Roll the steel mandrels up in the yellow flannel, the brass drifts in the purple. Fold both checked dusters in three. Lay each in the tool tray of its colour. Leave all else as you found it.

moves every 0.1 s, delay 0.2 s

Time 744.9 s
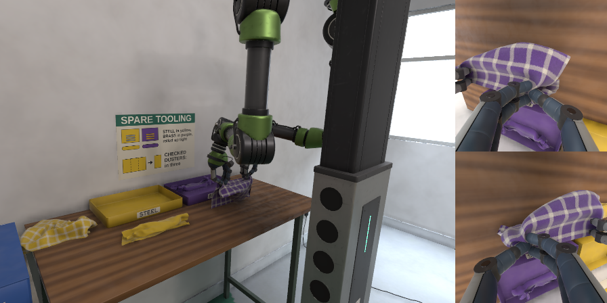C512 R526593548469594483432466435000t500490644i512501646m488502646e609535507 L499593524520594529428534440000t500505645i512493646m488494646e520535433

R517519482496500497500 L516519482497500496500
R516521483497500497500 L516521482497500497500
R516522484497500498500 L515522483497500498500
R515522484498500498500 L515522483497500498500
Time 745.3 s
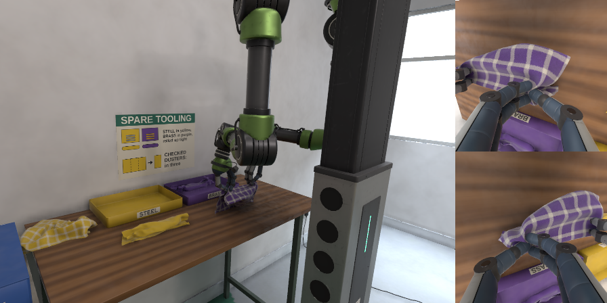C512 R532598542472594479431466437000t500490644i512501646m488502646e613535505 L504598518524594525429535438000t500505645i512493646m488494646e521535429

R515523484 L514523484
R515523484499500498500 L514523485
R515524485 L514524485
R514524486500500500500 L514524484
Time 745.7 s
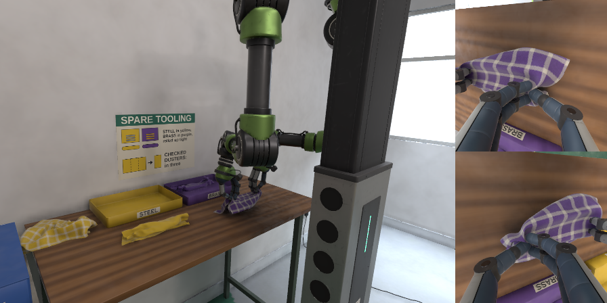C512 R536606537474594477430466437000t500490644i512501646m488502646e616534504 L509606513526594523430534437000t500505645i512493646m488494646e521535426

R514523485 L514523484
R515522485 L514522484
R514518485 L514518484
R514515486 L514515485
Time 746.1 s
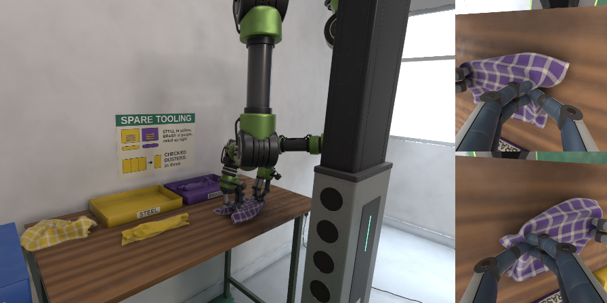C512 R541614532475594477430466437000t500490644i512501646m488502646e620533503 L514614507526594523430534437000t500505645i512493646m488494646e521534423

R512510488 L511510488
R509507491 L508507491
L505504494
R503502497
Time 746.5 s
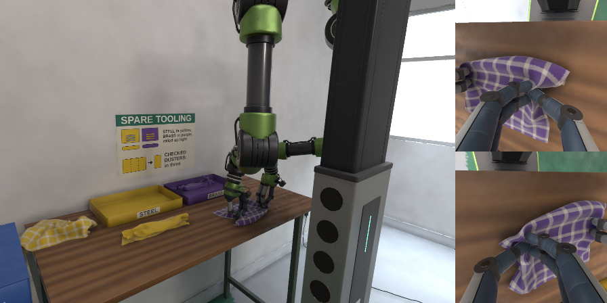C512 R544618528475594477430466438000t500490644i512501646m488502646e623532503 L517618504526594523430534437000t500505645i512493646m488494646e520534420

hold
Rm500483491
hold
hold
